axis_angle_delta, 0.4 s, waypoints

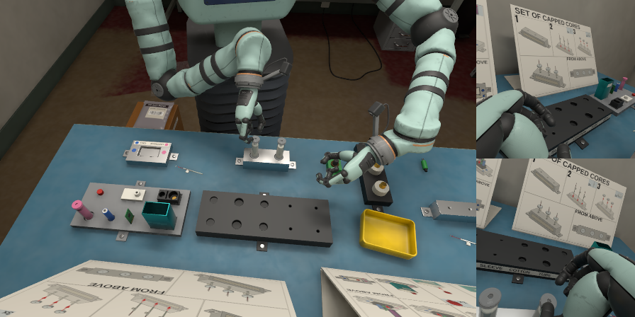R 390 -3 111, 29 28 -92, 76 -65 4, 16, tips 14 20 91, 14 59 92, 6 37 62. L 497 120 107, -42 -71 -56, -86 50 1, 16, tips 14 -19 90, 14 -59 92, 5 -36 62. Camera 818 -95 618, -59 7 -81, 12 99 -1

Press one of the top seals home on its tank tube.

right position: 0.0 0.0 0.6; rotation: -0.23 -0.32 -0.92 0.1; gripper: 1.7; thumb: 0.0 0.0 0.0; index: 0.0 0.1 0.0; middle: 0.0 0.0 0.0
left position: 0.0 0.0 0.0; rotation: -0.37 0.08 0.92 0.7; gripper: 1.6; thumb: 0.0 0.0 0.0; index: 0.0 0.0 0.0; middle: 0.0 0.0 0.0
